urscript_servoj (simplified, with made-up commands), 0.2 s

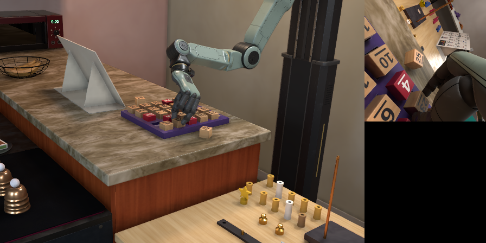R joints 5 27 77 40 -85 -101, 715 77 53, 43 1 -90, -1 100 0, 20, tips 20 29 149, 20 82 151, 8 53 78, -13 51 69. Torso joints 805. Base. Camera 1674 1284 585, -59 -73 -33, -79 62 4
servoj([0.0852, 0.4709, 1.3461, 0.6903, -1.4759, -1.7643])
rq_move(212)
set_thumb([0.020, 0.029, 0.149])
set_index([0.020, 0.082, 0.151])
set_middle([0.008, 0.053, 0.078])
set_ring([-0.013, 0.051, 0.069])
set_torso([0.805])
set_base([0.000, 0.000, 0.0000])

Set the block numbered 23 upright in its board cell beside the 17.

servoj([0.0806, 0.4698, 1.3477, 0.6889, -1.4738, -1.7603])
rq_move(209)
set_thumb([0.020, 0.028, 0.149])
set_index([0.020, 0.083, 0.151])
